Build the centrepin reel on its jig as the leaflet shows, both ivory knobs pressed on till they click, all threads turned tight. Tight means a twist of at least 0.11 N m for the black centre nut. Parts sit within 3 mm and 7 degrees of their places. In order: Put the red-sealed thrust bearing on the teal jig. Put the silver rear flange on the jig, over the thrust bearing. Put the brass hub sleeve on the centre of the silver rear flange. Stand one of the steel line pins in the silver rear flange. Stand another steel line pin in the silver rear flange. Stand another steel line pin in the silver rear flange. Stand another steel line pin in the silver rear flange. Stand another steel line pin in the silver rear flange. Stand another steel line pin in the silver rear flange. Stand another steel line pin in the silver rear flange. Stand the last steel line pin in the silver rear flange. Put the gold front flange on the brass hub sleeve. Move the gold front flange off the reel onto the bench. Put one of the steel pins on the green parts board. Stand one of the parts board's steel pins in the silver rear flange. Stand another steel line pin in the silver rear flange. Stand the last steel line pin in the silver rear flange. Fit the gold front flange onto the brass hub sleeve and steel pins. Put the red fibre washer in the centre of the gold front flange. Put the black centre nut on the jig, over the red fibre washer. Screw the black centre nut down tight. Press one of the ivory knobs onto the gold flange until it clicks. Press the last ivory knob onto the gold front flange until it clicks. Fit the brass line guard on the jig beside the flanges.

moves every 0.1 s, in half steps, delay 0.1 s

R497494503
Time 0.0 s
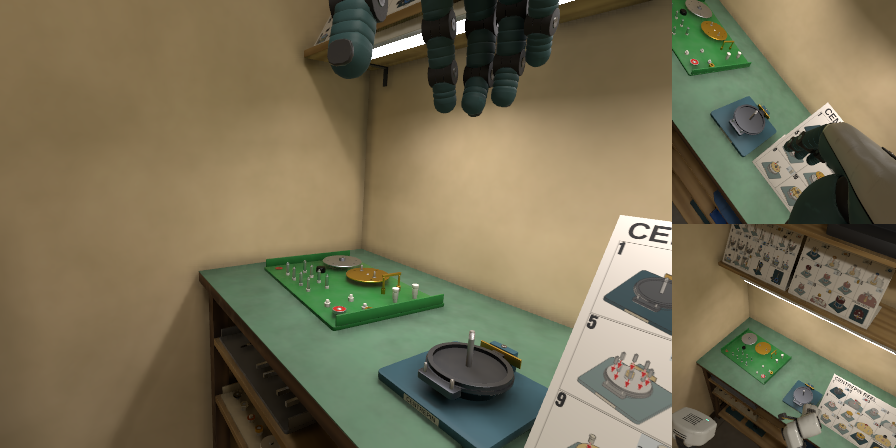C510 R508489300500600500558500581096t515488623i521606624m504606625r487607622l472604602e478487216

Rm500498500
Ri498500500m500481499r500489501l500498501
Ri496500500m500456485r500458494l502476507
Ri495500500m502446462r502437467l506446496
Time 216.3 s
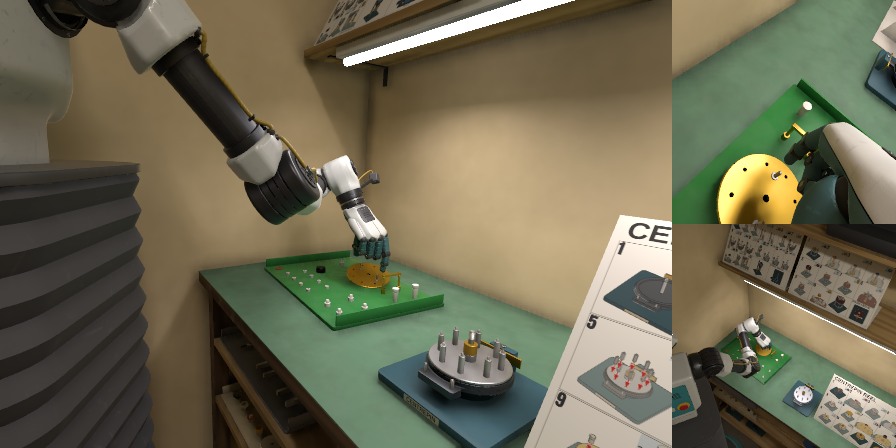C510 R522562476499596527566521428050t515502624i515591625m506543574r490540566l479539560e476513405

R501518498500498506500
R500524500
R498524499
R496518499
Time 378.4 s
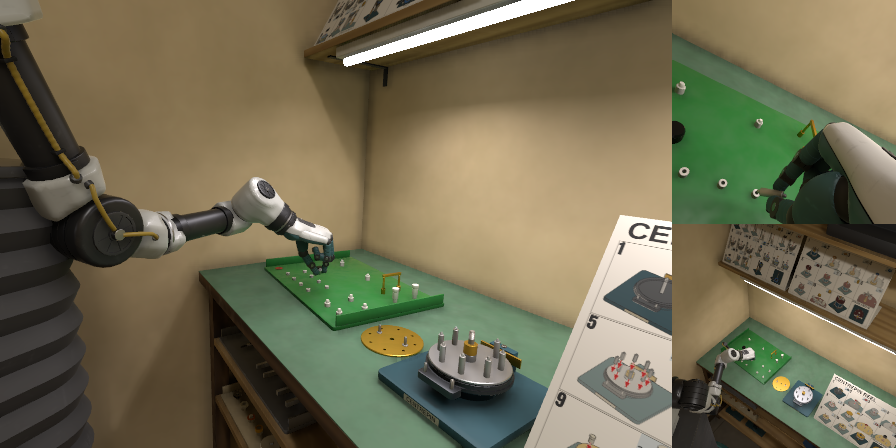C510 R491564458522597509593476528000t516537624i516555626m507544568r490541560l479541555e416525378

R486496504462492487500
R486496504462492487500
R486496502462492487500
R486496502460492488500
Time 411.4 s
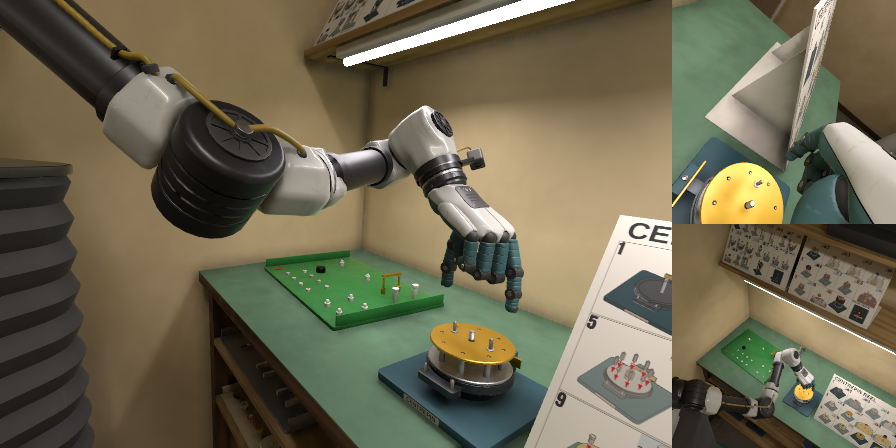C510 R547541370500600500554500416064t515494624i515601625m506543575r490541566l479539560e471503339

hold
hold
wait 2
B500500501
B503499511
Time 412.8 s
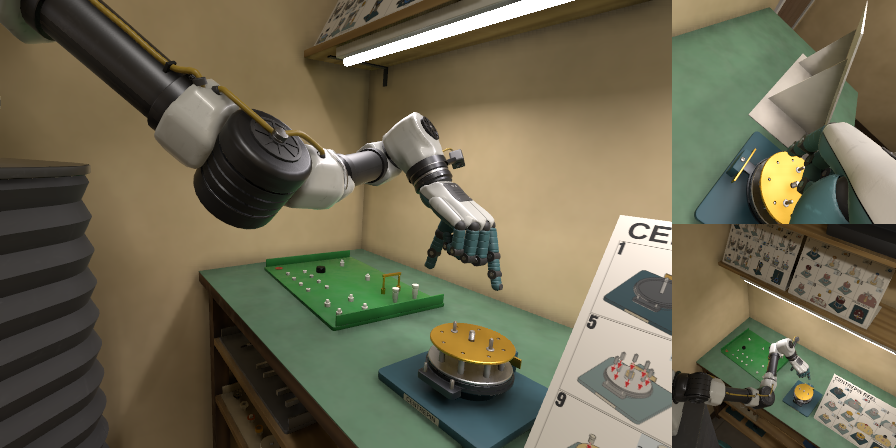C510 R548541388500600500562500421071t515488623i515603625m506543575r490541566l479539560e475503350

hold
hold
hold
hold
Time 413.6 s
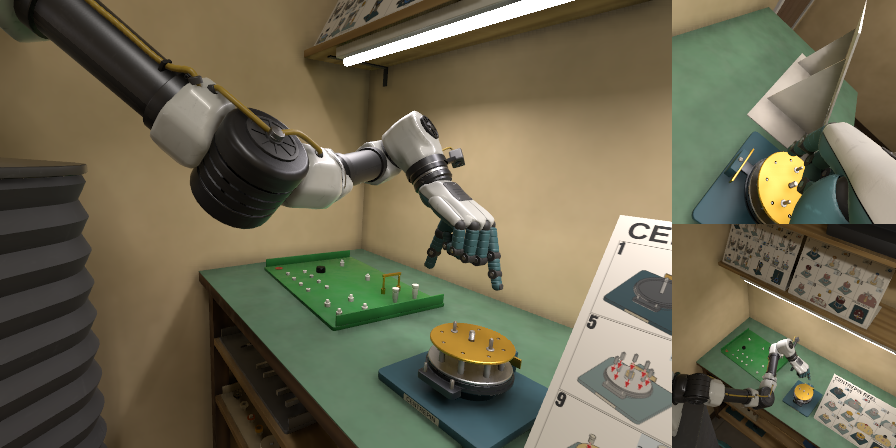C510 R548541388500600500562500421071t515488623i515604624m506543575r490541566l479539560e475503350

R491500511500496500500t500514502i500492501
R479502523500490500500t500517500i500488501
R460506546502480500500t500515496i500490500
R445512565502472502500t500511490i500495498
R432516582502464502500t501511484i500492488
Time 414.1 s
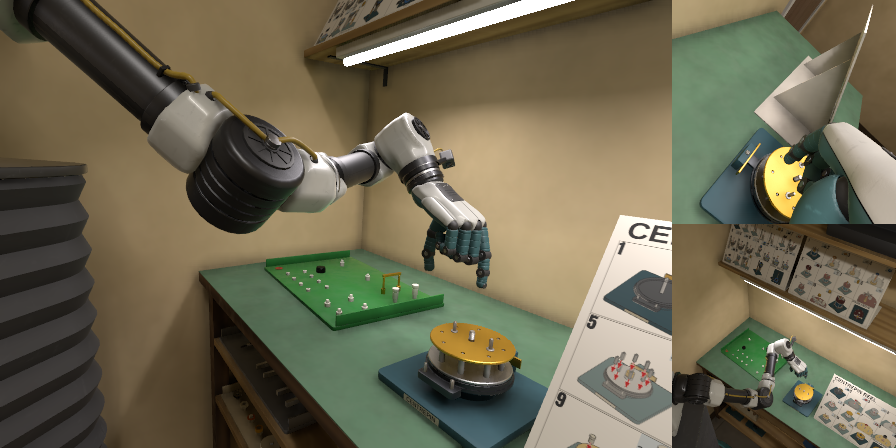C510 R543542394500600501568501427046t515506621i515590626m506543575r490541566l479539560e471507353

R427518592504460502500t501511487i501488482
R425518594504458502500t501513492i501490485
R423520596504458502500i501491493
R423520594504458502500t501504500i501492499
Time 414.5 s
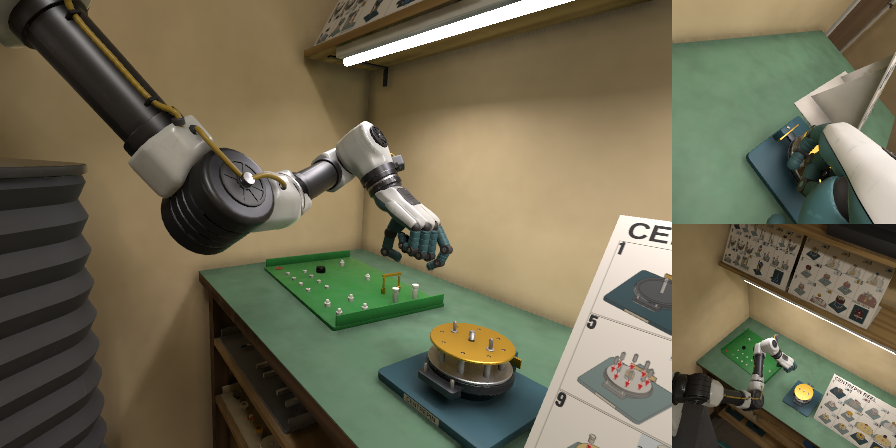C510 R530547412498600502585503448024t516521607i516577608m506543575r490541566l479539560e460516361

R423520594506458502500i501495500
R425520594506460502500t500499500i500497500
R425520594506460500500t500500499
R423520594504458500500t500499499
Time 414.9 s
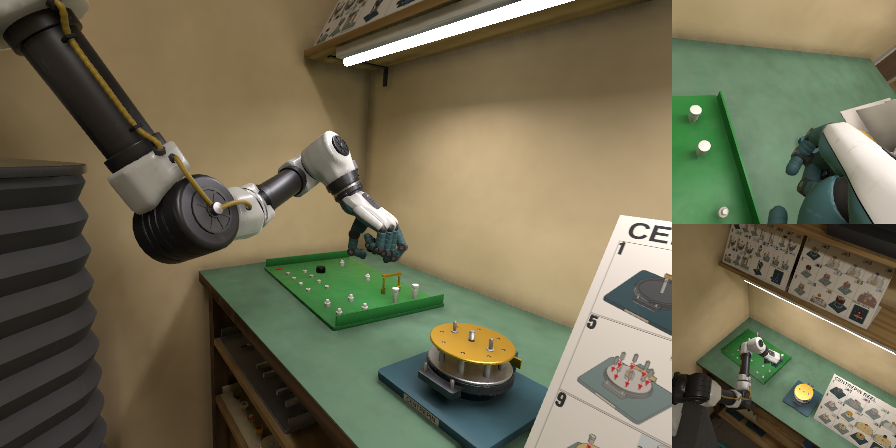C510 R515551430496600504596505473018t517523607i517570608m506543575r490541566l479539560e447522371

R423520592504458500500t500502500i501497499m500500498r500500499l500500499
R425520592506460500500t500501501i500500499m500501500r500499500
R425520594508460500500i500501500
R425518592506460500500m500500501r500500501
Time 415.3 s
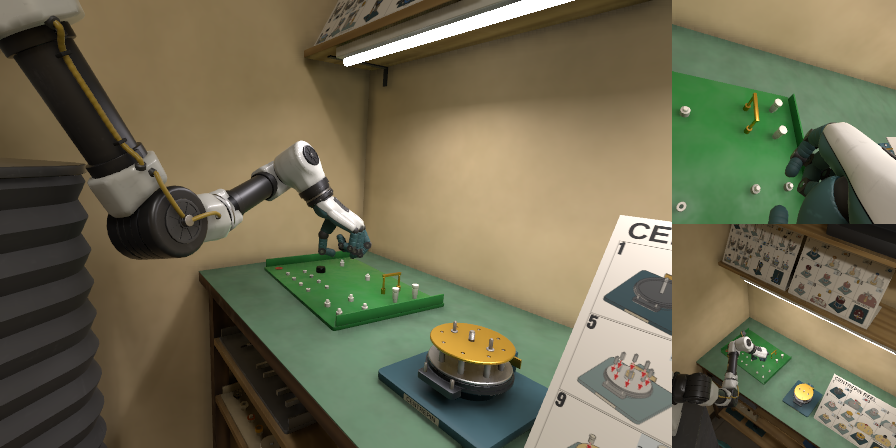C510 R500555449494600506600505501017t517524607i517568607m506544574r490540566l479539559e434524380

R423518592506458500500l500500501
R423520592506458500500
R423520594508458500500
R425520594508460500500
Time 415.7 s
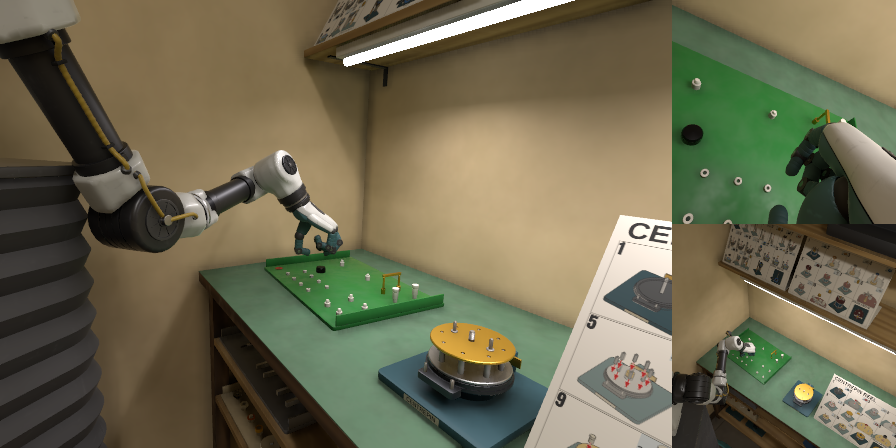C510 R486560467493599507596505529017t517524607i517569607m507544574r490540566l479539560e424523389

R425518594508460500500
R425520592508460500500
R427520588508460500500
R436524575508466500500
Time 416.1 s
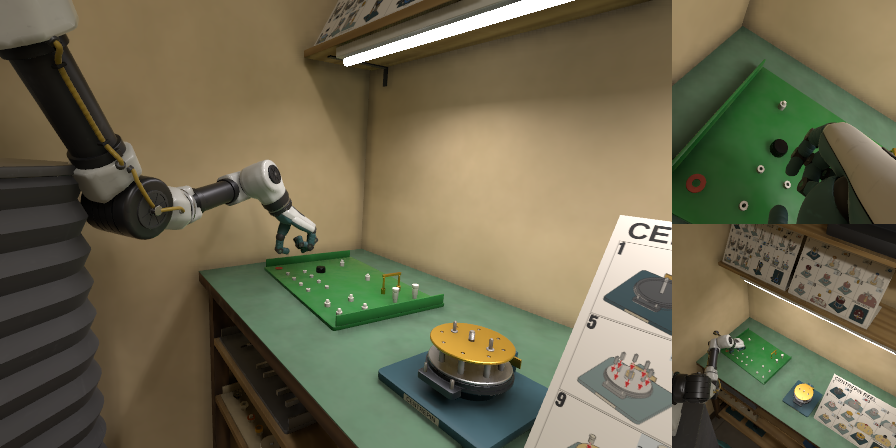C510 R471564486491599509584503554017t517524607i517569607m507543574r490540566l479539560e418519397

R449524561506472498500
R470526536504484498500
R485522515
R496516500
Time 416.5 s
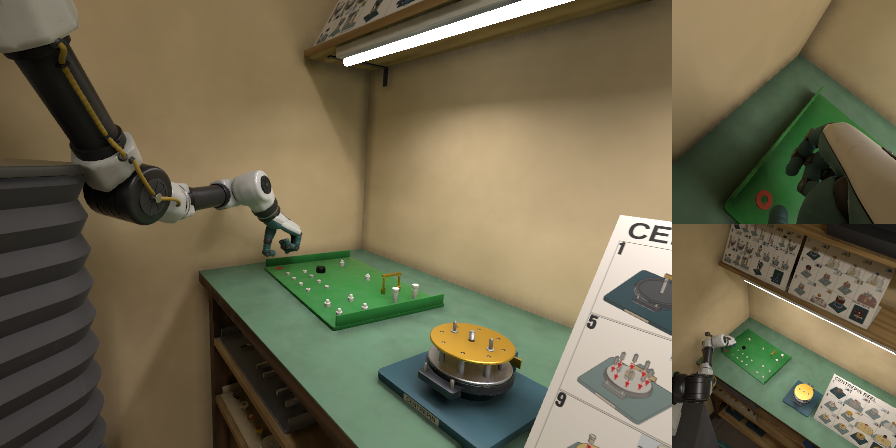C510 R463569496490599511574500567017t517524607i517569607m507543574r490540566l479539560e416516402

R498508498
hold
hold
hold
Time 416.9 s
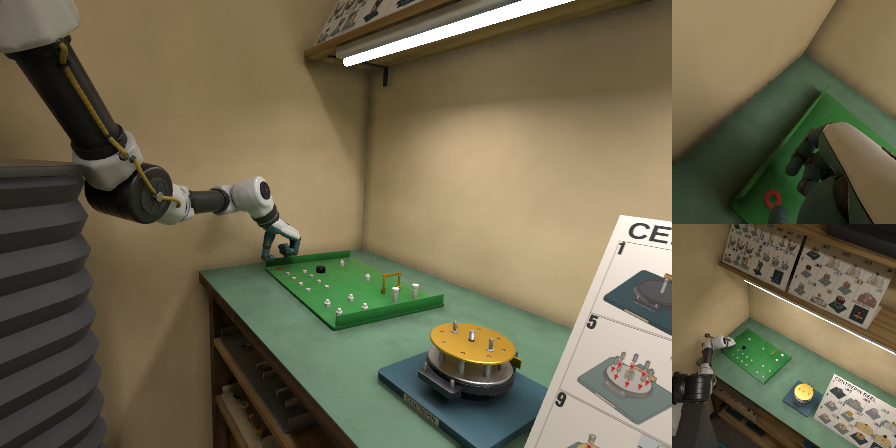C510 R463572497490599511574500567017t517524607i517569607m507543574r490540566l479539560e417516402

R498498500
R498500500
R498504498500498500500
R500506498
R500508498
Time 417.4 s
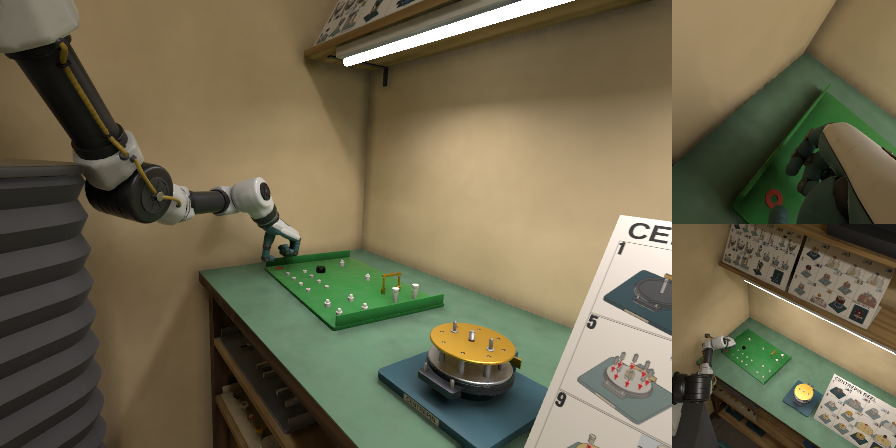C510 R463573497490599511574500567017t517524607i517569607m507543574r490540566l479539560e417516402

R498508500
R498508500
R498508500
R498506500
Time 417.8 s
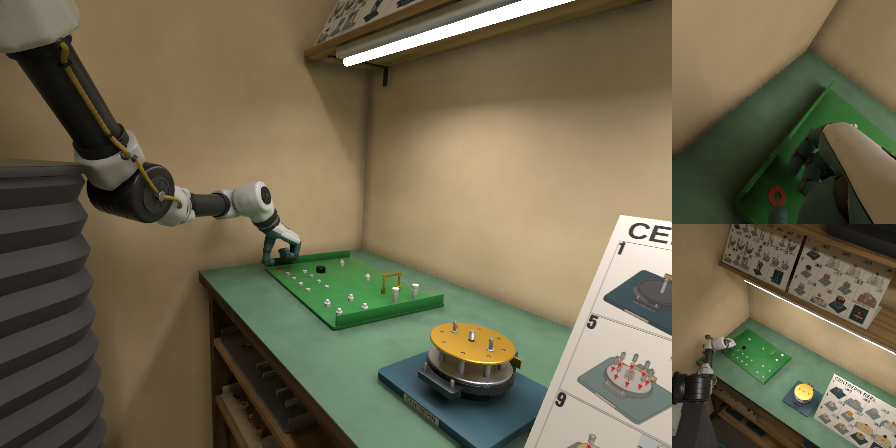C510 R463575497490599511574500568017t517524607i517569607m507543574r490540566l479539560e417515402

R498508498
R498508498
R498508498
R498508500
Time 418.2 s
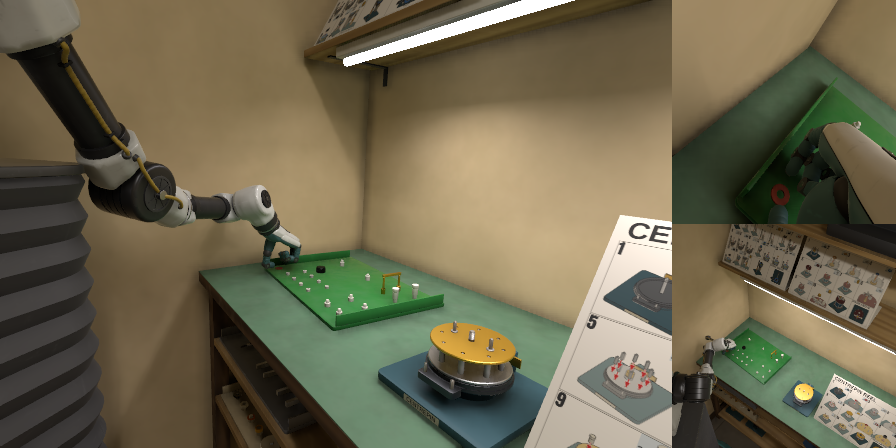C510 R463577497490599511574500568017t517524607i517569607m507543574r490540566l479539560e418515402

R498508500
R498506498
R498496498
hold
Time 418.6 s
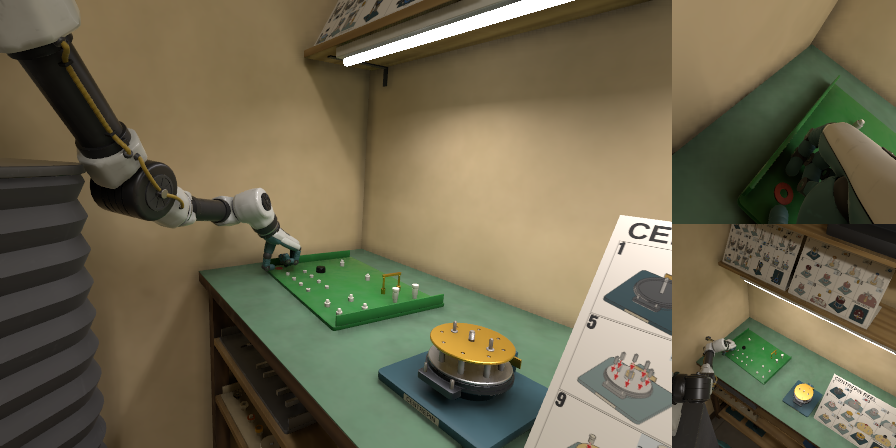C510 R463578497490599511574500568017t517524606i517569607m507543574r490540566l479539560e418515403

hold
hold
hold
hold
Rt500505499i500495500
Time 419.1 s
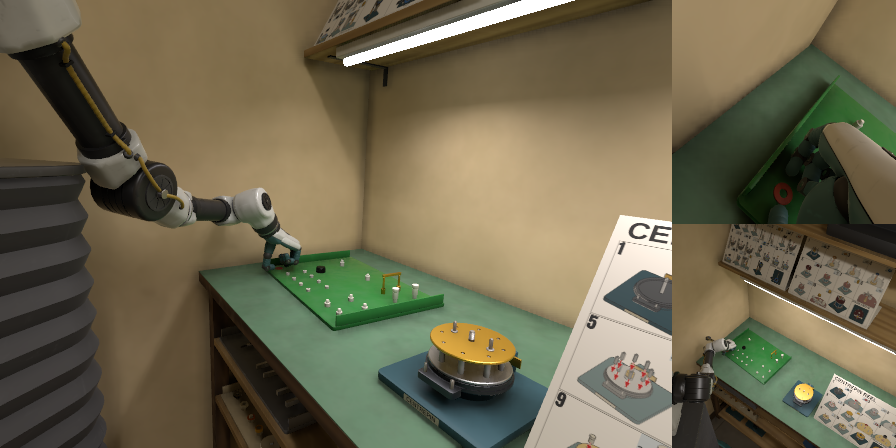C510 R463578497490599511574500568017t517524607i517569607m507543574r490540566l479539560e418515403

hold
Ri501495500
Ri501495500
Rt501501500i501495500
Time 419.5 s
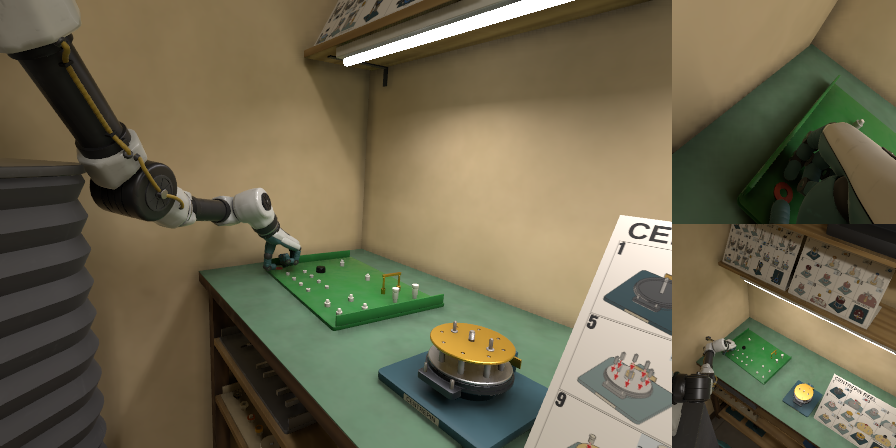C510 R463578497490599511574500568009t517529606i518563608m507543574r490540566l479539560e418515403

Rt500502500i500495500
Rt500503500i500495500
Rt500499500i500499500
R498498498t501502499i501497498m500500498r500500498l500500498
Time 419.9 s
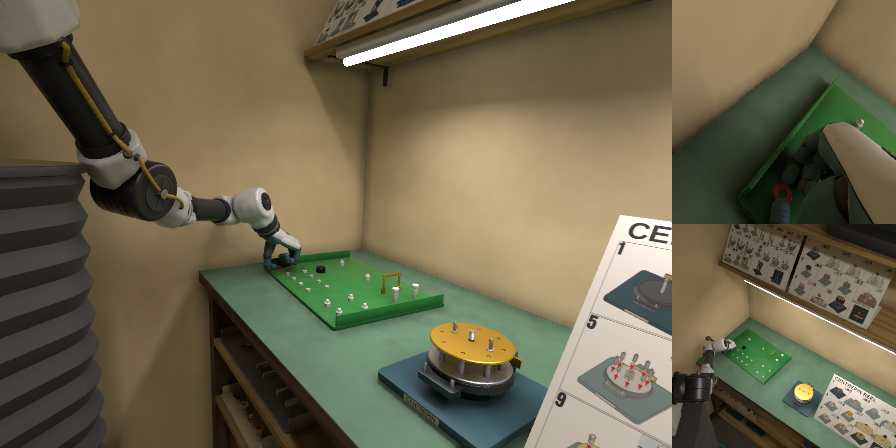C510 R463578497490599511574500568007t517530607i518560609m507543574r490540566l479539560e418515403

R498500498t501504498i501496497m500500497r500500497l501500497
Rm500500497r500500497
R498500498m500500497r500500497l501501497
Rt499503498m500500497r500500497
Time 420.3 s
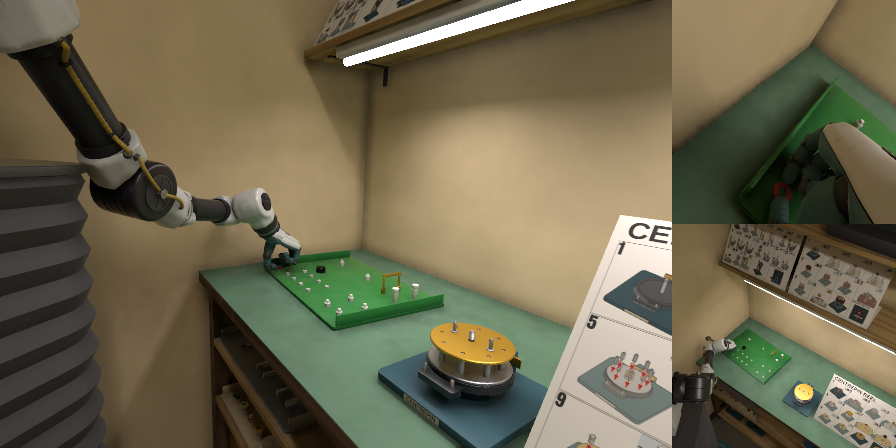C510 R463578497490599511574500568006t518531607i518561608m507543571r490540563l479539557e418515403

Rm500500497r500500497l500500498
Ri501494498m500500497r500500497l500500498
hold
Rm500500497r500501498l500501498
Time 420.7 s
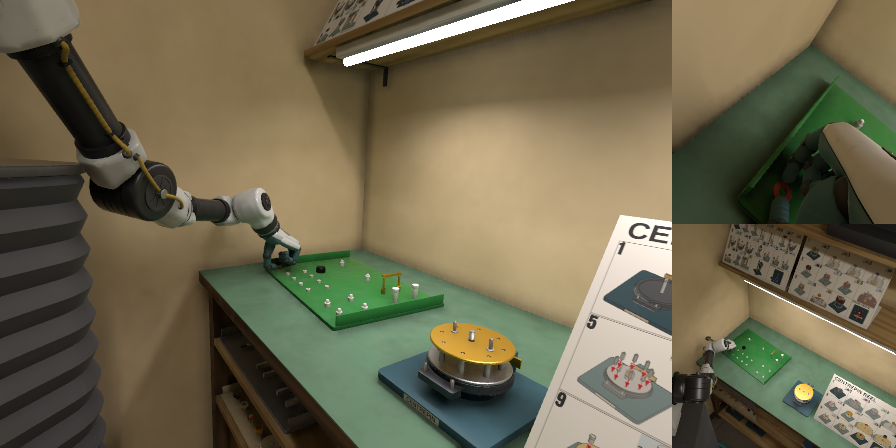C510 R463578497490599511574500568006t518531607i518561608m507544567r490540559l479540554e418515403

hold
hold
R500488498500502500500m500501499r499501499l500501499
R504476492500504500500
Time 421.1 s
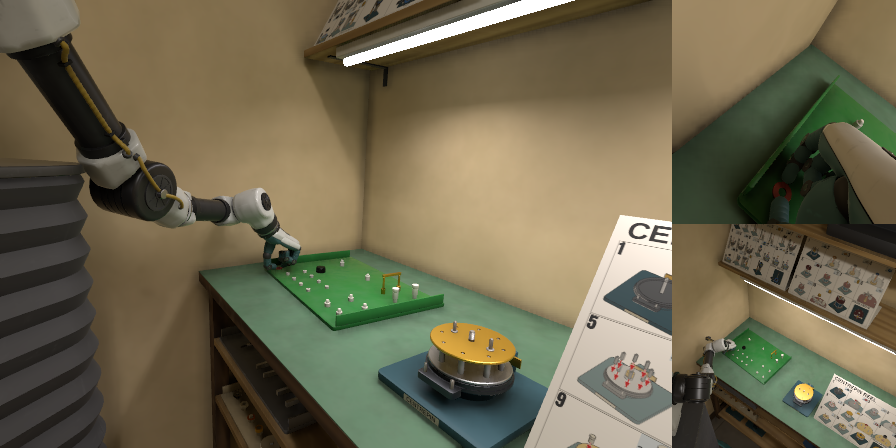C510 R463578496490599511574500567006t518531607i518561609m507544565r490541558l478541552e418515402

R517466479498514500500
R532464464496526500500
R545468450494536500500
R551472443494538498500
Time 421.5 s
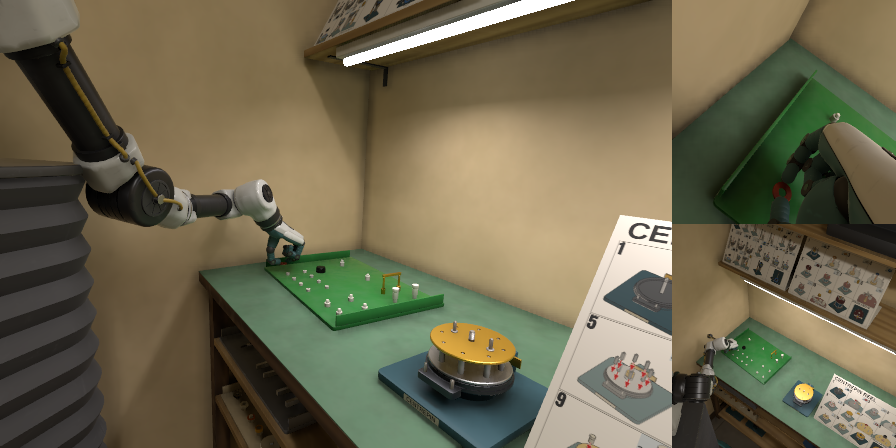C510 R469572491491599510583502556007t518531607i518561609m507545564r490542557l478541552e418517399

R551476443494540498500
R551480443494540498500
R553480441496542500500
R551482439496540500500
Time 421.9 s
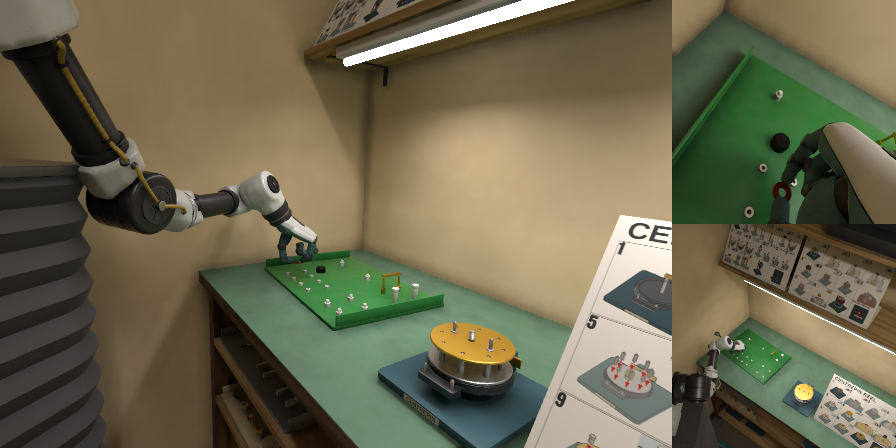C510 R479569479494599509595503531007t518531607i518561609m507545564r490542557l478541552e421519396

R551482439496540498500
R549482439494540498500
R551480437496542498500
R551482437496540498500
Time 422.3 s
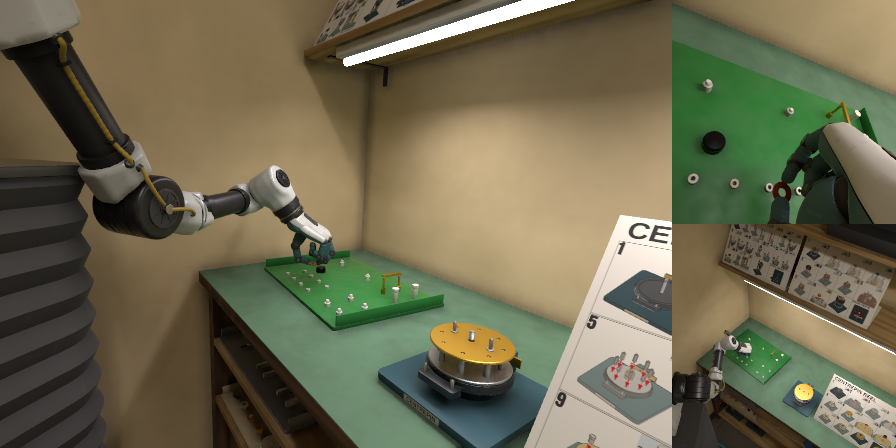C510 R490566468497600508600503504007t518531607i518561609m507545564r490542557l478541552e426521392

R551482435496540498500
R549482435496540498500
R549482433496542498500
R546484431496540498500
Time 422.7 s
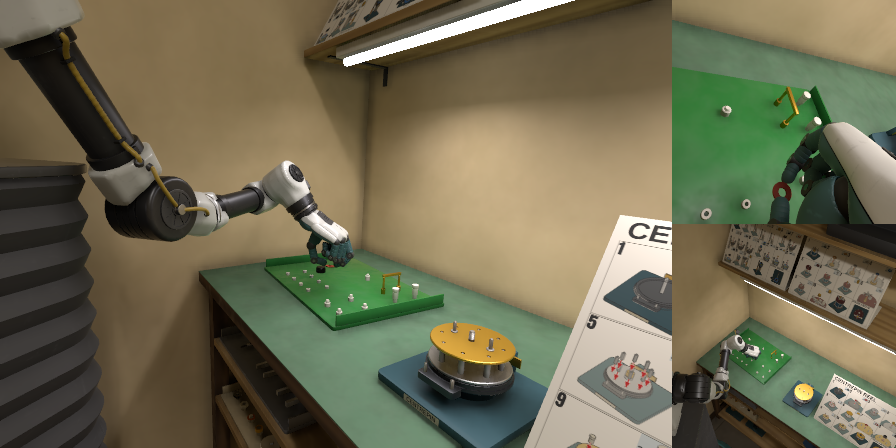C510 R500563455500600506597502477007t518531607i518561609m507545564r490542557l478541552e432521389

R546482431498540498500
R546484429498540498500
R546484427498540498500
R546484425498542496500
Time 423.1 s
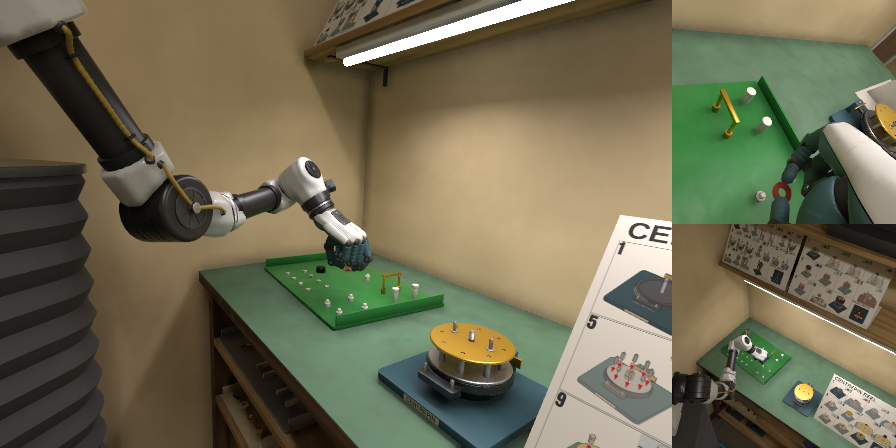C510 R510561441502600505587500452007t518531607i518561609m507545564r490542557l478541552e440520385

R544484424498540496500
R544484424500540498500
R544482422500540498500
R544482420500542496500
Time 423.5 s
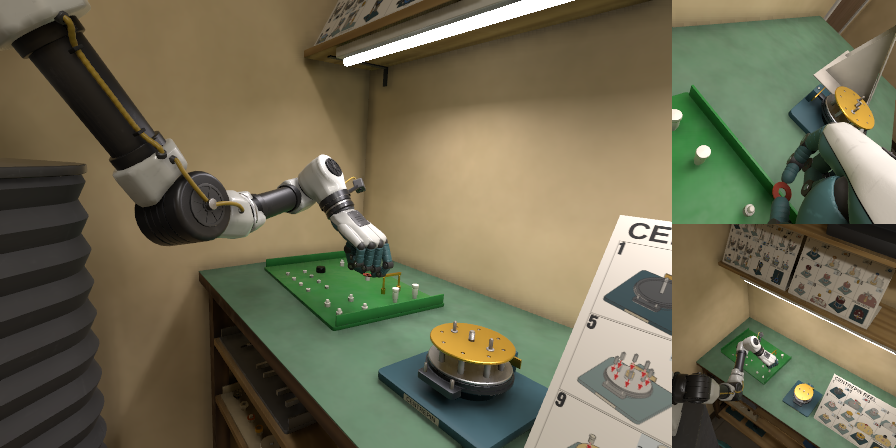C510 R519558426505600504571499430007t518531607i518561609m507545564r490542557l478541552e448519379

R542484418500540496500
R540486414500540498500
R539486412500540498500
R539486412500540496500
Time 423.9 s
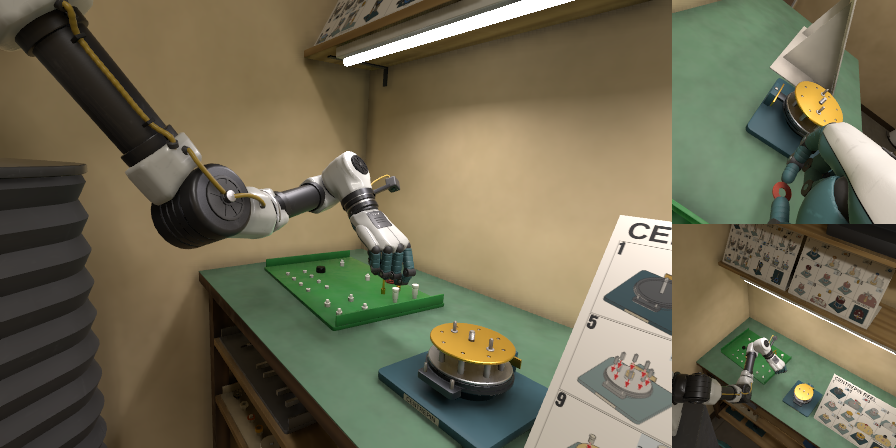C510 R528556410508600502549498413007t518531607i518561609m507545564r490542557l478541552e457516371

R539486410500540496500
R539484412502540496500
R539484410502540496500
R539484410502540496500
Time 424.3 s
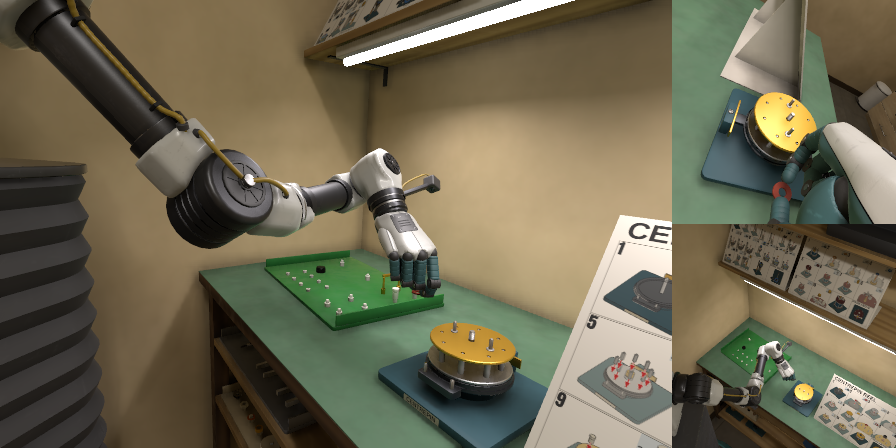C510 R536554393511599500524498403007t518531607i518561609m507545564r490542557l478541552e466512361

R539486410502540496500
R537488412502540496500
R534494418504538496500
R528502430504532496500
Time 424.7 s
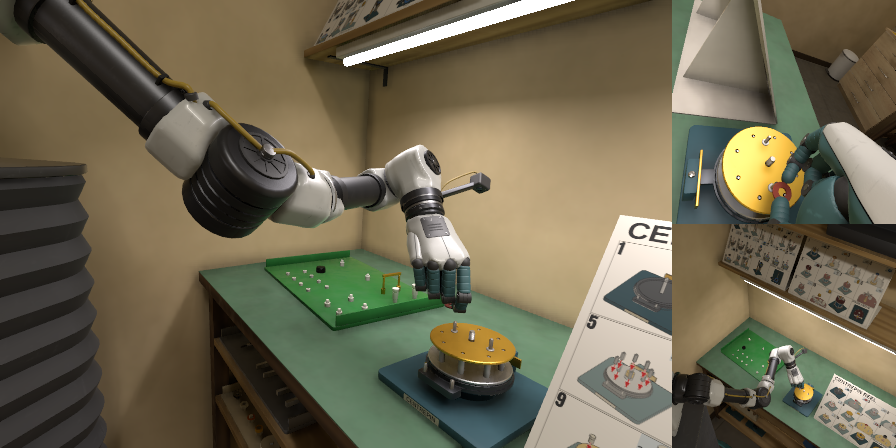C510 R544553375514599499497499400007t518531607i518561609m507545564r490542557l478541552e474505352

R518510455502520498500
R505516480
R498514498
R496508502
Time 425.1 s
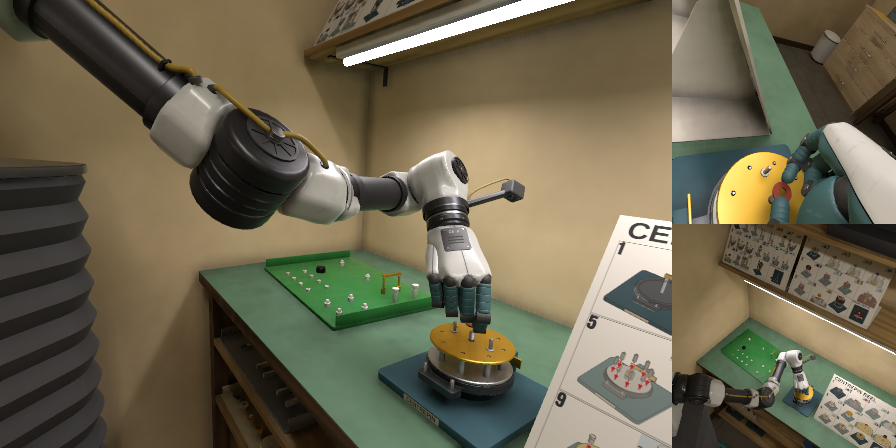C510 R546556370515599498488500401007t518531607i518561609m507545564r490542557l478541552e475503351

R498500500
hold
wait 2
R498498500
R498500500
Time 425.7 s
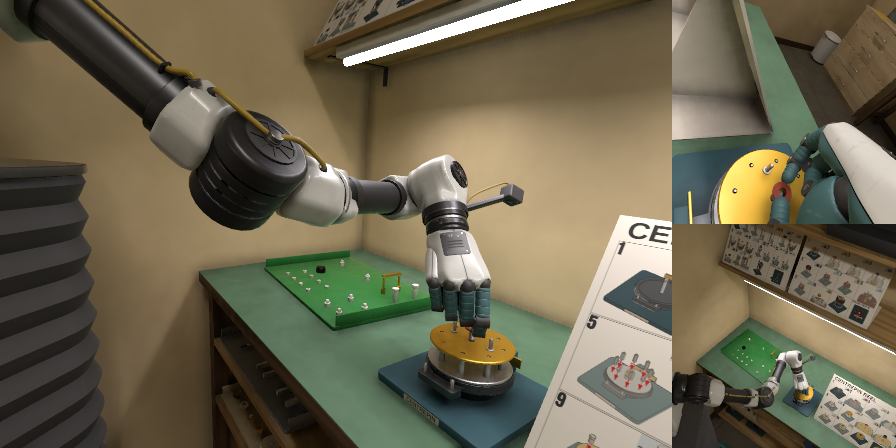C510 R547556369515599498488500401007t518531607i518561609m507545564r490542557l478541552e475504351

R496502500
R496504500
R496506500
R496506500
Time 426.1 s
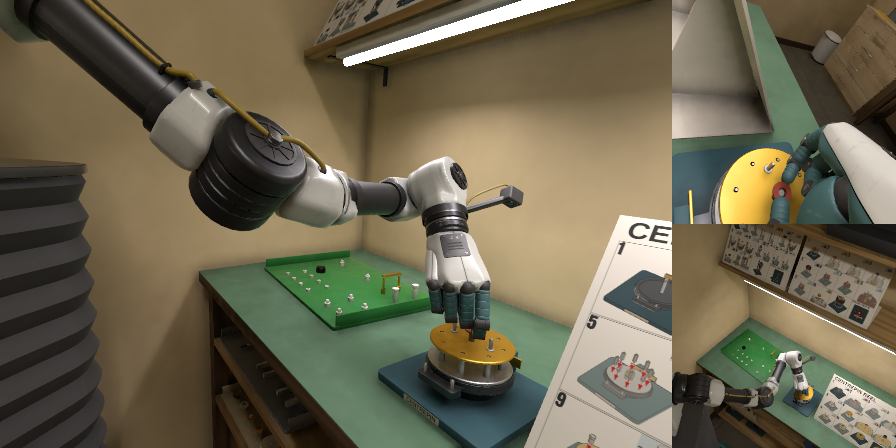C510 R547558370515599498488500401007t518531607i518561609m507545564r490542557l478541552e474504352

R496506500
R498506500
R498506500
R498506498
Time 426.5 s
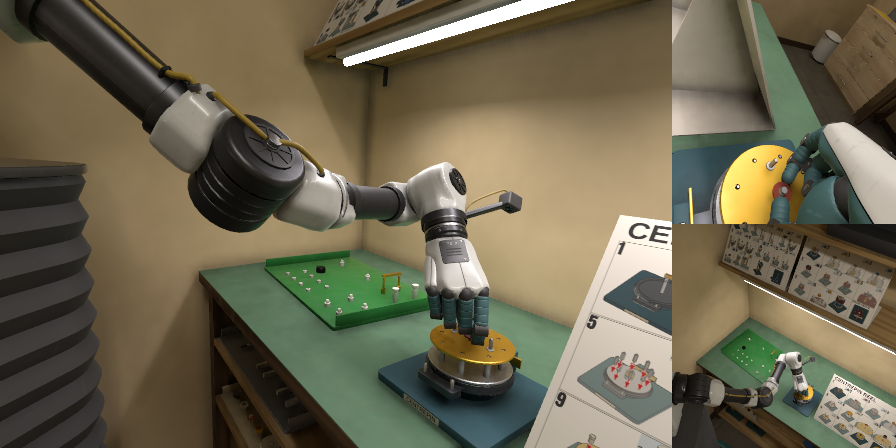C510 R547560370515599498488500401007t518531607i518561609m507545564r490542557l478541552e474505353

R496506498
R496504498
hold
R498496500
